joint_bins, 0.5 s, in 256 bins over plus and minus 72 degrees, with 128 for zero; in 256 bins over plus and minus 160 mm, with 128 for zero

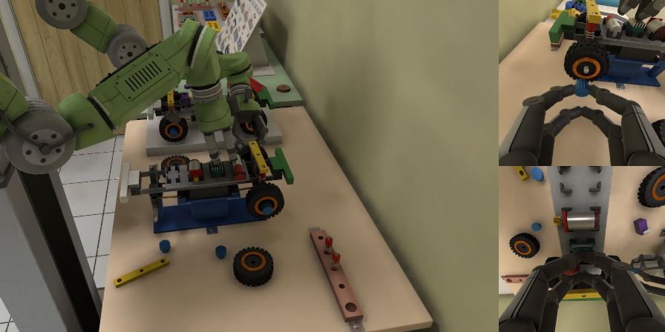R joints -29 -47 65 92 40 -127 -17, 351 -68 164, 17 0 -99, 0 100 0, 0, tips 19 -4 144, 18 5 144, -18 5 146, -18 -4 146. L joints 14 -16 48 46 93 -118 26, 429 82 77, -1 -83 -56, -100 -4 8, 16, tips 19 16 146, 18 -17 146, -18 -5 143, -18 5 143. Torso joints 816. Base. Camera 281 -809 670, 14 80 -58, 99 -17 0

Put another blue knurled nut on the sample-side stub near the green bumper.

128 128 128 128 128 128 128 0 128 128 128 128 128 128 128 128 128 128 128 128 128 130 124 126 135 129 118 3 128 128 128 128 128 128 128 128 128 128 128 128 128 128 128 128
